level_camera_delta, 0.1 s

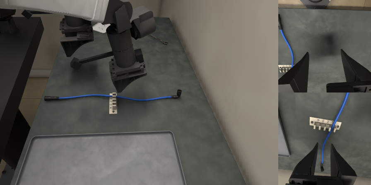R -31 412 414, 23 97 4, -17 0 99, 30. L -219 377 558, 4 100 4, -22 -3 98, 75. Camera 494, 6 72 69, 100 -9 0

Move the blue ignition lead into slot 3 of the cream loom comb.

R511524512501501497500
